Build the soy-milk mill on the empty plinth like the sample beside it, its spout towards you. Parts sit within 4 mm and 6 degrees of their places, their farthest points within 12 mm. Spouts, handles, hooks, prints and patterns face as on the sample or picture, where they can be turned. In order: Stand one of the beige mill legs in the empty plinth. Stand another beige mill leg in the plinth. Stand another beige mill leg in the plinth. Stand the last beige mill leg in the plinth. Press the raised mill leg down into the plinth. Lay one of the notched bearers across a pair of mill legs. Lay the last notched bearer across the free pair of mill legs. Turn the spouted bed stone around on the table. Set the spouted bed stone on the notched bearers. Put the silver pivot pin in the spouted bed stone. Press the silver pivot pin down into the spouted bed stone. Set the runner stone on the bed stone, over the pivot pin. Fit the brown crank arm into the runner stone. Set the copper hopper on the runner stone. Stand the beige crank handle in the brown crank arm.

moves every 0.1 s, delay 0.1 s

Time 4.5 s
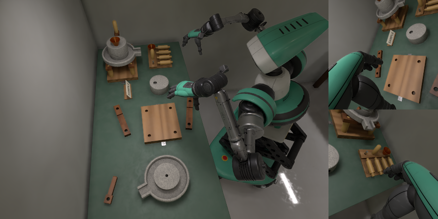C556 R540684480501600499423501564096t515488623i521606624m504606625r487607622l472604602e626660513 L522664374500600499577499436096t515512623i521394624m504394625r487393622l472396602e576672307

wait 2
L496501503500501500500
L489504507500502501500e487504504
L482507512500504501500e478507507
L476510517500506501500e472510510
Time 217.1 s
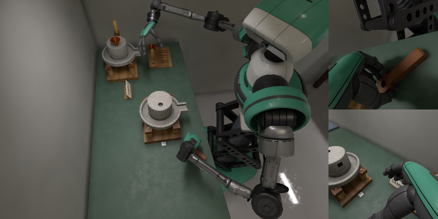C556 R486672465535579450416503447089t515496624i521598625m504601625r487603622l473595607e569657505 L535738354483597518434502425032t515475624i521426625m504430626r487434622l472431609e590686282

R513489471504498503500t500512500i500488500m500487500r500488500l500488501 L497478497500495499500t503473491i500513498m500506498
R517491463505497503500t500512500i500488500m500488500r500488500l500496500 L494479494500492499500t504463484i500519495m500511496
R519494458505497504500t500507500i500494500m500488500r500488500l500497500 L491482492499489499500t504463482i499521494m500514495
R519497455505496504500t500505500i500495500m500495500r500494500 L490486491499486499500t504463482i499523493m500516494r500501500l500501500
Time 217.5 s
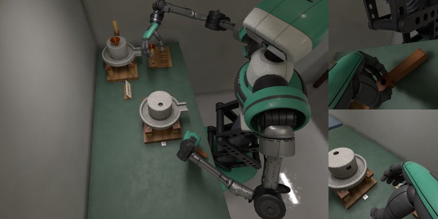C556 R491668453533584457418503444057t515512624i521582625m504585625r487586622l473583609e571656506 L533730353483597516440503420026t516469623i521428625m504429626r487434622l472432609e590684280

R520498454505496504500m500495500r500495500 L489488490499485498500i499524492m500517494l500502500
R521498453506496505500t501507500i500495500m500499500r500497500l500499500 L488489490499484498500t504463481i500525492m501517494
R522500452506496505500t500499500i500499500r500499500l500501500e495498497 L488490490499484498500t504462480
R522500450506496505500t500499500m500499500r500499500l499500500 L488490490499484499500
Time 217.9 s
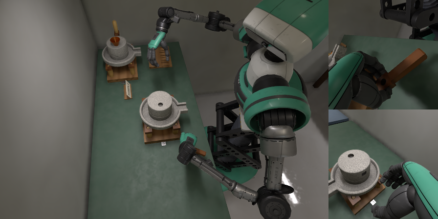C556 R499668434529589466420503439047t515517624i521578625m504579625r487580622l473581609e571657506 L528725349482598511459503409025t516469623i521428625m504429626r487435622l472433609e593682279

R523501449506496506500t500498500r500499500l500499500 L488491490499484499500
R523502448506496506500 L487492489499483498500
R524502447505495506500 L487492489499483498500
R524504446505495506500 L486491488500482498500
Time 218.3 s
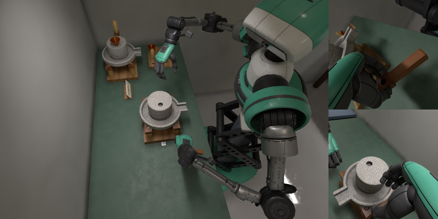C556 R508669414524594475424502435049t515515624i521578625m504578625r487579622l473581609e566657502 L523721344483598505482502402025t516469623i522428625m504429626r487435622l472433609e595682279

R524506447506496506500 L486491488500482498500
R523509448506496506500 L486492488500482498500
R522512450505496506500 L486493489500482498500
R522516452505496506500e477500469 L486493488500481498500
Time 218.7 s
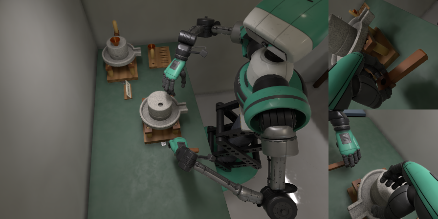C556 R518672392517597485428502430049t515515624i521578625m504578625r487579622l473581609e555658492 L517718339485599501507502400025t516469623i522428625m504429626r487435622l472433609e596682279

R521519455505496506500e479500468 L486492488500481497500
R519524458504496506500e483504468 L485492488500481497500
R518528460504497505500 L485492488500481498500
R516532464503497504500 L485493488500481498500
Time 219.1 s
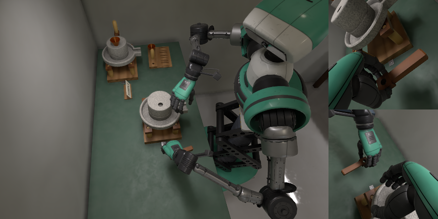C556 R526681374510599492432501427049t515515624i521578625m504578625r487579622l473581609e547658479 L511715334489599498534502406025t516469623i522428625m504429626r487435622l472433609e596683280

R515534468503497504500 L485493488501481498500
R512537474502498504500 L485493487501481498500
R511539478502498503500 L486493488501482498500
R509541482502498503500 L486494488501482498500
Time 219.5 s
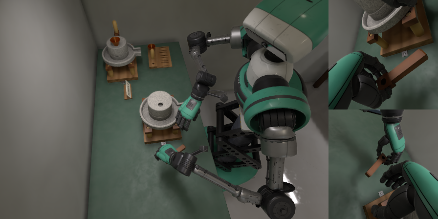C556 R531695362504600497435501424049t515515624i521578625m504578625r487579622l473581609e544663467 L505712329493600496558501419025t516469623i522428625m504429626r487435622l472433609e596684280

R507542485 L486494488501482499500e496505504
R505542489501499502500e505515491 L486495488501482499500
R504541491e506514493 L487495489501483498500
R503541494e507515495 L487496489501483498500
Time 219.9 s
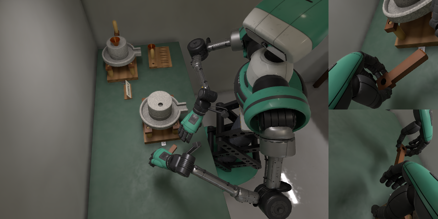C556 R534713356502600499436501423049t515515624i521578625m504578625r487579622l473581609e545670461 L499710324496600497577501436025t516469623i522428625m504429626r487435622l472433609e594685281

R502540496500500501500e508516497 L487497489501483499500
R501533498e508513498 L487498489501483499500
R501524499e506509499 L488498489501484499500
R500513500 L488500490502485499500
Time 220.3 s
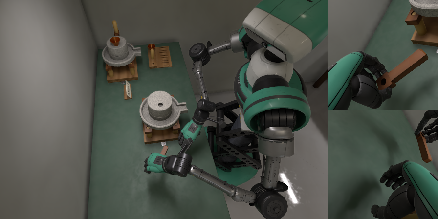C556 R535727354501600500436500423049t515515624i521578625m504578625r487579622l473581609e548676460 L494709319499600498590500456025t516469623i522428625m504429626r487435622l472433609e591686282

L489503491502486499500
R499500501 L491505493501489500500
L495508495500492500500
L498507498500496500500
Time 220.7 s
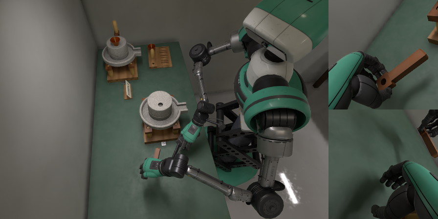C556 R535730354501600499436500423049t515515624i521578625m504578625r487579622l473581609e549677460 L489711316500600500596500473025t516469623i522428625m504429626r487435622l472433609e589687283

hold
Lt505462481m500518493
hold
hold
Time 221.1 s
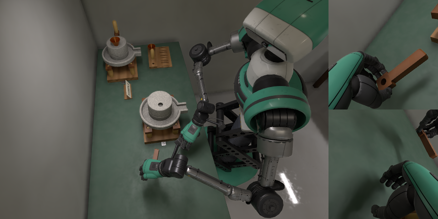C556 R535730354501600499436500423049t515515624i521578625m504578625r487579622l473581609e549677460 L489712316500600500597500475025t516469623i522428625m504429626r487435622l472433609e589688284

R500495500 L501500501500501501500
R500488500 L503500502500504501500
R500475501 L506501505500508500500
R501463502 L510503508500512500500
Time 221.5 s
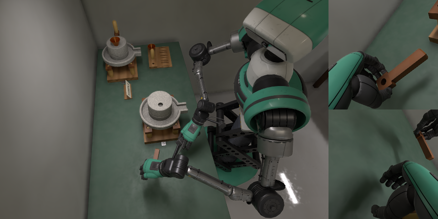C556 R534727354501600499436500423049t515515624i521578625m504578625r487579622l473581609e548677460 L490712316499600500596501472025t516469623i522428625m504429626r487435622l472433609e590688284

R500453504500501500500 L512504510500516501500
R499447506500502500500e489478503 L514504512500519501500
R498444510500502500500e489475505 L515505512500520501500
R497444515500503500500e491475507 L515505513500520501500
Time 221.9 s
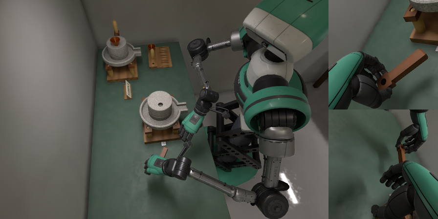C556 R534707356500600499435499424049t515515624i521578625m504578625r487579622l473581609e545670461 L495714320498600500587501450025t516469623i522428625m504429626r487435622l472433609e592687283

R496447521500504499500 L515505513501519501500
R494450527501506499500 L515505513501519501500
R493455534501507500500 L515505512501520501500
R491461540500508500500 L515505512500520501500
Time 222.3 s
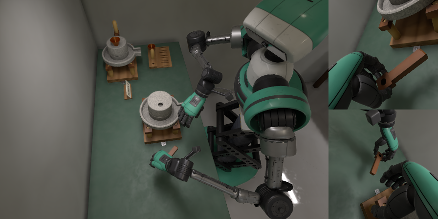C556 R532686366501600499430500429049t515515624i521578625m504578625r487579622l473581609e542661466 L501716326497600501570503428025t516469623i522428625m504429626r487435622l472433609e595685282

R490470546500510500500 L515505513500520501500
R489478551500511500500 L514505513501520501500
R488486555501511500500 L514505513501519501500
R487493556501511499500e526494545 L514505512501519501500
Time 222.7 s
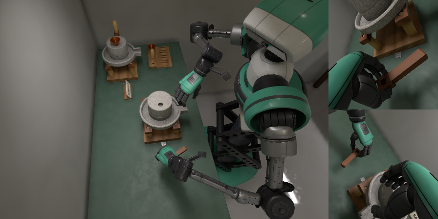C556 R528674388500600499420499440049t515515624i521578625m504578625r487579622l473581609e548656483 L508719331496600503544504410025t516469623i522428625m504429626r487435622l472433609e595684280

R487500557501512499500 L515505513501519500500
R487504557500512500500 L514504512501519500500
R488509556500512500500 L514504512501519501500
R488511555501512500500 L514505511501519501500
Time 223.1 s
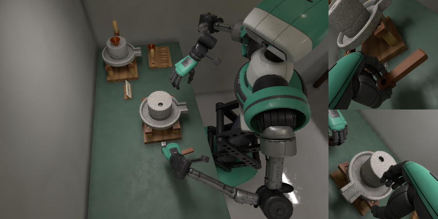C556 R523674408500600499412499453049t515515624i521578625m504578625r487579622l473581609e559655497 L513721336496600505521506402025t516469623i522428625m504429626r487435622l472433609e594683280

R488513553501511500500 L514506512501518500500
R489514552501511500500 L513506511500518500500
R489516551500511500500 L513506511500517500500
R489516550500510500500 L513505511501517500500
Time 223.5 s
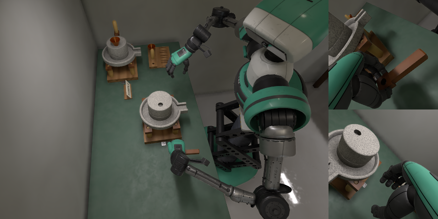C556 R518681432500600499405500469049t515515624i521578625m504578625r487579622l473581609e582653513 L519724341497600506492506401025t516469623i522428625m504429626r487435622l472433609e590683279

R489518549500510500500 L512505511501517500500
R490520547501510500500 L511506510501517501500
R490523544501509500500 L512506510501516500500
R491524541500508500500 L512506510501516500500
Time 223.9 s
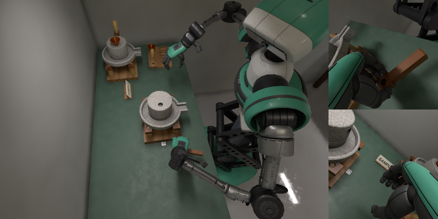C556 R514688450500600500402500481049t515515624i521578625m504578625r487579622l473581609e594650517 L524726345498600508471507405025t516469623i522428625m504429626r487435622l472433609e587683280

R492527537500508500500 L511507510501516500500
R493530534500507501500 L511507510501515500500
R494534527500506500500 L511508510501514500500
R496535520501504500500 L510508509501514500500
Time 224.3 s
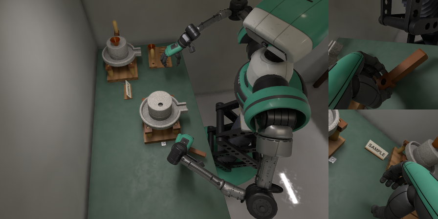C556 R511700465500600500400500491049t515515624i521578625m504578625r487579622l473581609e602648519 L529729349500600510451508413025t516469623i522428625m504429626r487435622l472433609e584684281

R498531512501503500500 L509509509501514500500
R499523506 L509510508500513499500
R499512502 L508511507500510499500
R500505500 L505512505500507500500
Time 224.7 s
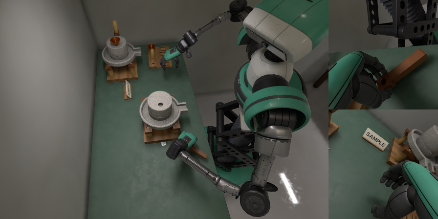C556 R510711469500600500400500495049t515515624i521578625m504578625r487579622l473581609e604649519 L533733353502599510436509424025t516469623i522428625m504429626r487435622l472433609e580687284

L503509502501504500500
Lt504462481m501519493
L501500500500500500500
hold
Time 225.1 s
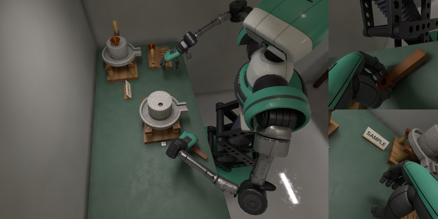C556 R510712469500600500400500495049t515515624i521578625m504578625r487579622l473581609e603650519 L534736353503599511432510428025t516469623i522428625m504429626r487435622l472433609e579688286

hold
L500502500
L500504501
L500507501500501500500
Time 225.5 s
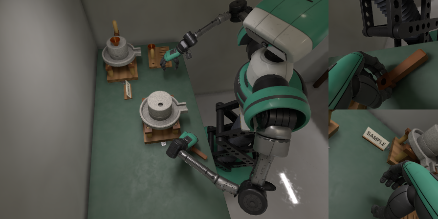C556 R510712469500600500400500495049t515515624i521578625m504578625r487579622l473581609e603650519 L534737354503599511432510427025t516469623i522428625m505429626r487435622l472433609e579688286

L499507500
L500505500
L500502500
hold
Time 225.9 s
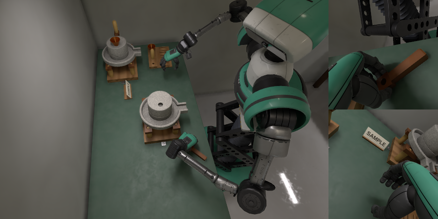C556 R510712469500600500400500495049t515515624i521578625m504578625r487579622l473581609e603650519 L534739354503599511431510428025t516469623i522428625m505429626r487435622l472433609e579689286

hold
Lt502474489i498516496m500513495
Lt500494498i499504499m500503499
Lt500501500i500499500m500499500r500499500l500499500
Lt500501500i501499500m500499500r500498500l500498500
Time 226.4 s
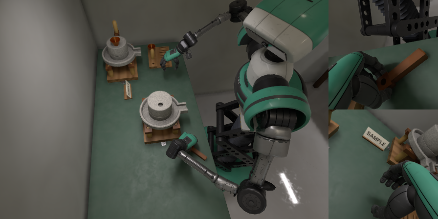C556 R510712469500600500400500495049t515515624i521578625m504578625r487579622l473581609e603650519 L534739354503599511431509428027t516470623i521427625m504428626r487435622l472433609e579689286

Lt500501500i501498500m500498500r500497500l500497500
Lt500502500i501498500m500498500r500497500l500497500
Lt500509501i500494500m500495500r500492500l500492500
Lt500513501l500492500
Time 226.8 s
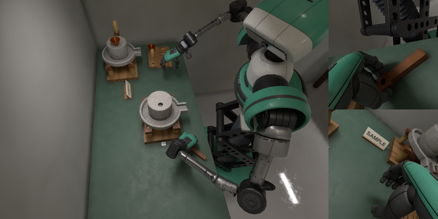C556 R510712469500600500400500495049t515515624i521578625m504578625r487579622l473581609e603650519 L534739354503599511431509428031t516471623i522424625m504425626r487431622l473430609e579689286

Lt500514501i499497500m500498499
Lt499513501i499501500m500502499r500498500
Lt499511501i499503500
Lt499510501i500504500m500502500
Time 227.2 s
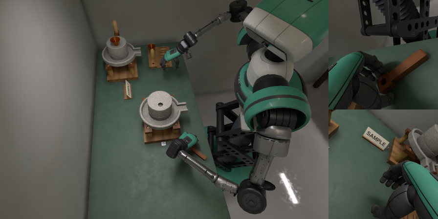C556 R510712469500600500400500495049t515515624i521578625m504578625r487579622l473581609e603650519 L534739354503599511431509428043t515481624i521421625m504424625r487425622l473423609e579689286

Li500504500
hold
Lt500507501
R499498500 L499500499t500506501
R500492499 L499494499
R500483498 L499487498500499500500t500503501
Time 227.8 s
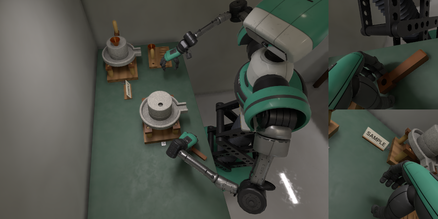C556 R510712469500600500400500495049t515515624i521578625m504578625r487579622l473581609e603650519 L534738354502599510431509428046t515486625i521425625m504425625r487425622l473423609e579689286

R501470495500499500500 L498480497500496500500t500496500
R502460491500498500500 L496478495500493500500t500494499
R505455482500496500500e495491501 L493480493500490500500t500494499
R507455472500494500500 L491485491499487500500
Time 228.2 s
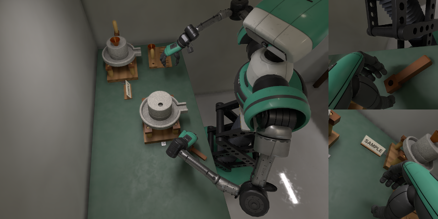C556 R510699466500600500400500493049t515515624i521578625m504578625r487579622l473581609e604647519 L532731352501599510436509423044t515484625i521425625m504425625r487425622l473423609e579687284

R508460463500492500500 L489488491499485500500
R509468456499491500500 L488489490499485500500t500497500i500503500m500504500r500504500l500503500
R511477451499490499500 L488490489500484500500t500491500i500509500m500509500r500510500l500509500
R511483448500489499500 L489491489500484500500t500498500i500501500m499500500r500505500l500505500
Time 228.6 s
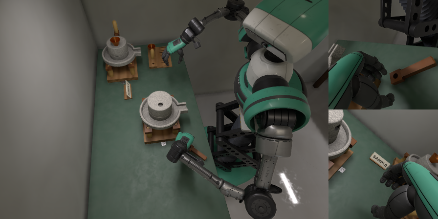C556 R514683451499600500402499482049t515515624i521578625m504578625r487579622l473581609e597647518 L528726349500600509453508412039t515480624i521427625m505427625r487427622l473424609e582684281

R512489445500489500500 L488491489499483500500t501485497i500507499m500503499r500504500l500505500
R512493445500489500500e458512481 L487491489499483499500t500498500i500503500m500503500r500503500
R512497445499489500500e457510477 L487492489499482499500t500498500l500504500e510499499
R512499445500488500500 L487492488499482500500t499501501i500502500m500504500
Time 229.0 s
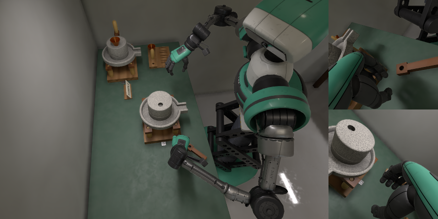C556 R519679429500600500406500467049t515515624i521578625m504578625r487579622l473581609e580653512 L523722344498600508476507403023t515471623i521434625m504432625r487434622l472431610e586682279

R512503444500488500500 L487493488499482500500t501492498i500505499
R511504445499489500500 L487492488499482500500t500502500i500500501m499500500
R512507446499489500500 L487493488499482500500t500498500i500501500m500501500
R512509447500489500500 L487492488499481499500t501484495i500508497m500505498
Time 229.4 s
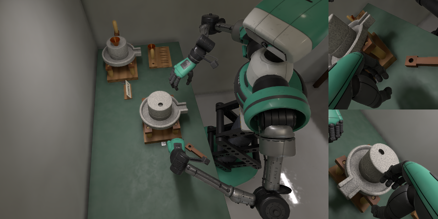C556 R523680406500600500412500452049t515515624i521578625m504578625r487579622l473581609e563658500 L517719339497600506502506400020t515470623i521436625m504434625r487435622l472433610e590681278

R512511449500489500500 L486492488499481499500t500500501i500501500m500502500
R511514450499490500500e477507464 L486493488499481499500t501494498i500504499m500502499
R510518453499490500500 L486493488499481500500t499510503i500495502m500498501
R510521455499490500500 L486493488499480500500
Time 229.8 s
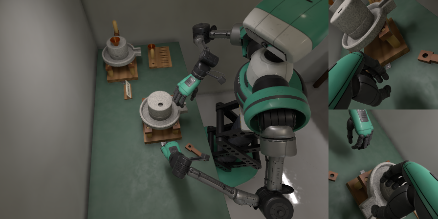C556 R528685385500600500421500439049t515515624i521578625m504578625r487579622l473581609e551662484 L511716334497600504529505404010t516464622i521440624m504437624r487435622l472433610e592682278

R510524458500491500500 L486493487499480499500
R509527461499492500500 L485493488500481499500
R507531465499493500500 L486494488500481499500
R506535470499494500500 L486494488499481499500
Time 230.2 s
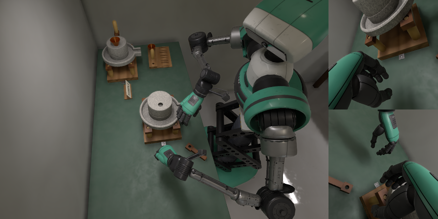C556 R532696368501600500429500429049t515515624i521578625m504578625r487579622l473581609e546666470 L505713329497600503554504416020t515470624i521436626m504436625r487435622l472433610e594682279

R505537475500495500500 L487494488499482499500
R505539480499496500500e504513487 L487494489499482500500
R504540484499496500500 L487496489500482499500
R502540489 L487496489500482499500
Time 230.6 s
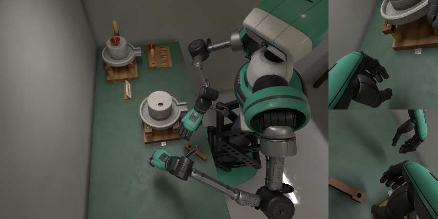C556 R534711357501600500434500425049t515515624i521578625m504578625r487579622l473581609e546672462 L500711324498600501574502433020t515470624i521436626m504436625r487435622l472433610e593682279

R501540493500498500500 L487497489499483499500
R501536496 L487497489499483500500
R501527498 L487498489500483499500
R500518500 L488499490500484499500
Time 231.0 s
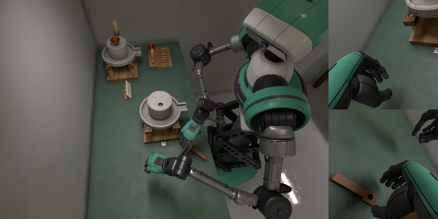C556 R535727354501600500436501423049t515515624i521578625m504578625r487579622l473581609e549678460 L494710319499600500588501453020t515470624i521436626m504436625r487435622l472433610e592682279

R500508500 L489501491500485499500
L490505492500487499500
L493507494500490500500
L496508496499494500500
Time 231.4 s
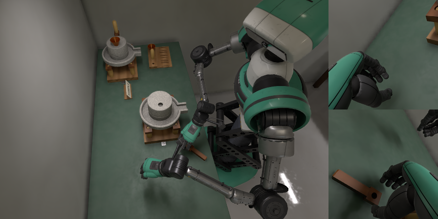C556 R535730354501600499436500423049t515515624i521578625m504578625r487579622l473581609e551680460 L489711316500600501596500472020t515470624i521436626m504436625r487435622l472433610e589683280

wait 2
L500500500
hold
R500501500
R500506500
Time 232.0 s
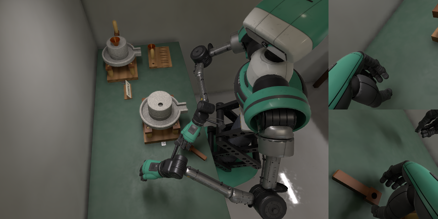C556 R535730354501600499436500423049t515515624i521578625m504578625r487579622l473581609e551680460 L489713315500600500597500475020t515470624i521436626m504436625r487435622l472433610e589684281

R500511500
R500515500
R500516500e502503500
R500515500
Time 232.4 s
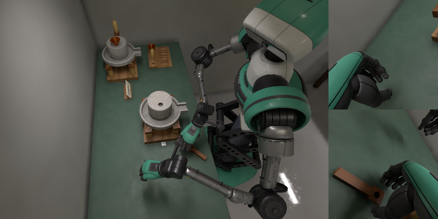C556 R535734354501600499436500423049t515515624i521578625m504578625r487579622l473581609e552682459 L489713315500600500597500475020t515470624i521436626m504436625r487435622l472433610e589684281

R500511500
R500506500
hold
hold
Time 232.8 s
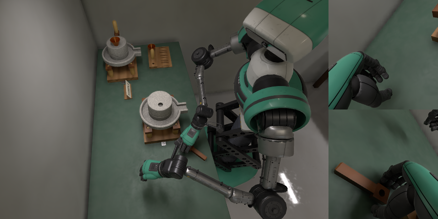C556 R535739354501600499436500423049t515515624i521578625m504578625r487579622l473581609e553683459 L489713315500600500597500475020t515470624i521436626m504436625r487435622l472433610e589684281

Rt500504500i500496500m500496500r500496500l500497500
Rt500510500i500491500m500491500r500490500l500491500
Rt500512500i500488500m500488500r500488500l500489500
Rt500511500i500488500m500488500r500488500l500489500
